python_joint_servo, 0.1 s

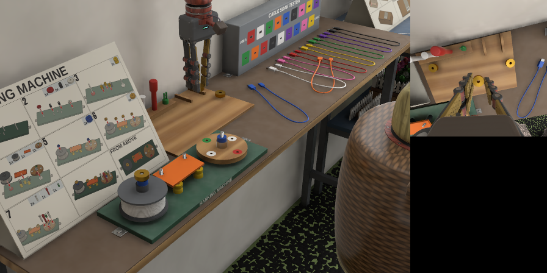R joints 2 21 28 88 0 42 11, 625 -21 105, 0 0 -100, -23 -97 0, 27. Torso joints 257. Base. Camera -178 1136 761, 48 -71 -51, -83 -56 0
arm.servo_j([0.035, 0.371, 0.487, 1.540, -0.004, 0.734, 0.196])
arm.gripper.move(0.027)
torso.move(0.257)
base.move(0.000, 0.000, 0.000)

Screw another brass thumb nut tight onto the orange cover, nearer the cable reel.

arm.servo_j([-0.048, 0.324, 0.496, 1.583, 0.007, 0.735, -0.029])
arm.gripper.move(0.000)
